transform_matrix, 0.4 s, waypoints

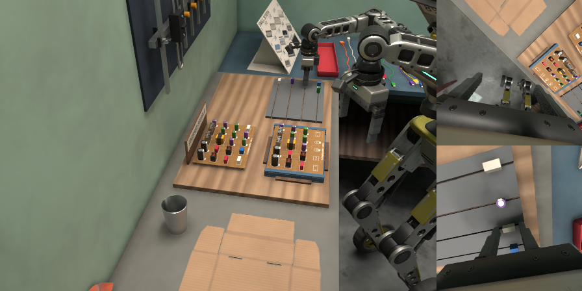R 230 -503 49, 0 0 -100, -52 -85 0, 40. L 490 191 326, 0 0 -100, 0 -100 0, 110. Base. Camera 1054 882 905, -23 -76 -60, -95 32 -3
right matrix: 0.855 -0.519 -0.002 0.230 -0.519 -0.855 0.002 -0.503 -0.003 0.000 -1.000 0.049; gripper: 0.040
left matrix: 1.000 0.002 0.000 0.490 0.002 -1.000 0.000 0.191 0.000 0.000 -1.000 0.326; gripper: 0.110
base: 0.000 0.000 0.000

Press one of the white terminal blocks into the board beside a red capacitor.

right matrix: 0.854 -0.519 -0.001 0.231 -0.519 -0.854 0.002 -0.503 -0.002 -0.001 -1.000 0.044
left matrix: 1.000 0.001 0.000 0.490 0.001 -1.000 0.000 0.191 0.000 0.000 -1.000 0.326
